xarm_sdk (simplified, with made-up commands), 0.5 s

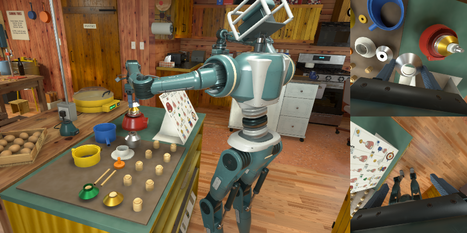R 395 -131 376, 0 0 -100, 0 -100 0, 110. L 467 435 202, -1 0 -100, 64 -77 0, 67. Base. Camera -599 882 566, 77 -53 -36, -56 -83 3
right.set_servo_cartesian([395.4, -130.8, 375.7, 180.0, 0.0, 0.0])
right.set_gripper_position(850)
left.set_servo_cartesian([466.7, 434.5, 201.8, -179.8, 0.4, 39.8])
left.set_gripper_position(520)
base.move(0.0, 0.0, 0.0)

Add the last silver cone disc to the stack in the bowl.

right.set_servo_cartesian([395.5, -130.7, 375.8, 180.0, 0.0, 0.0])
left.set_servo_cartesian([576.8, 387.5, 203.9, -179.9, 0.1, 39.7])
left.set_gripper_position(447)
base.move(0.0, 0.1, 0.0)
